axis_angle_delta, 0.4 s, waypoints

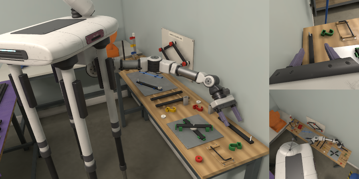R 176 -785 62, -52 -55 -66, -73 68 1, 69. Base. Camera -767 -731 723, 80 38 -47, 39 -92 -9

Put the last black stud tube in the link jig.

position: 0.6 0.1 -4.5; rotation: 0.06 -0.02 1.00 0.5
base: 0.0 0.0 0.0
